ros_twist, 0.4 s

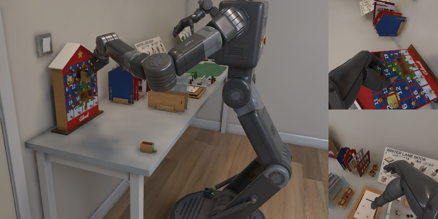R 382 -461 338, 0 50 -86, 100 0 0, 96, tips 15 -12 123, 21 106 124, 4 106 125, -13 107 122, -28 104 102. L 570 252 243, 69 9 -72, -13 99 0, 19, tips 16 -23 124, 15 -68 126, 6 -45 62, -10 -43 56, -22 -41 51. Base. Camera -179 1388 587, 32 -88 -35, -94 -35 3

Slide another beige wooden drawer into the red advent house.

right_twist: {linear: {x: 0.000, y: 0.000, z: 0.000}, angular: {x: 0.00, y: 0.00, z: 0.00}}
right_gripper: {position: 0.096}
right_thumb: {thumb_x: 0.000, thumb_y: 0.000, thumb_z: 0.000}
right_index: {index_x: 0.000, index_y: 0.000, index_z: 0.000}
right_middle: {middle_x: 0.000, middle_y: 0.000, middle_z: 0.000}
right_ring: {ring_x: 0.000, ring_y: 0.000, ring_z: 0.000}
right_little: {little_x: 0.000, little_y: 0.000, little_z: 0.000}
left_twist: {linear: {x: 0.040, y: -0.008, z: -0.006}, angular: {x: 0.01, y: -0.02, z: -0.08}}
left_gripper: {position: 0.003}
left_thumb: {thumb_x: 0.000, thumb_y: 0.000, thumb_z: 0.000}
left_index: {index_x: 0.000, index_y: 0.000, index_z: 0.000}
left_middle: {middle_x: 0.000, middle_y: 0.000, middle_z: 0.000}
left_ring: {ring_x: 0.000, ring_y: 0.000, ring_z: 0.000}
left_little: {little_x: 0.000, little_y: 0.000, little_z: 0.000}
cmd_vel: {linear: {x: 0.000, y: 0.000}, angular: {z: 0.000}}
